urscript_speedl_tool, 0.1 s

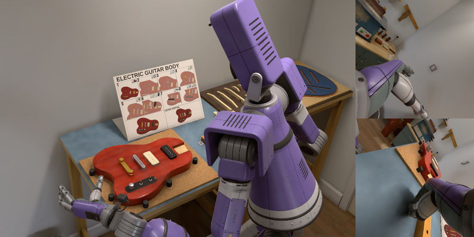R 237 1165 1437, -21 92 32, -84 0 -54, 5, tips 15 31 124, 16 58 125, 7 44 71, -10 40 63. L -244 872 867, -31 0 95, 94 -12 31, 96, tips 15 12 123, 21 -106 124, 4 -106 125, -13 -107 122. Base. Camera 1181, 3 58 81, 100 -5 0

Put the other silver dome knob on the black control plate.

speedl(in_tool([0.000, 0.000, 0.000, 0.00, 0.00, 0.00]), a=5) # right
rq_move(255) # right
set_thumb([0.000, 0.000, 0.000]) # right
set_index([0.000, 0.000, 0.000]) # right
set_middle([0.000, 0.000, -0.010]) # right
set_ring([0.000, 0.000, 0.000]) # right
speedl(in_tool([0.000, 0.000, 0.000, 0.00, 0.00, 0.00]), a=5) # left
rq_move(0) # left
set_thumb([0.000, 0.000, 0.000]) # left
set_index([0.000, 0.000, 0.000]) # left
set_middle([0.000, 0.000, 0.000]) # left
set_ring([0.000, 0.000, 0.000]) # left
set_base([0.000, 0.000, 0.00])
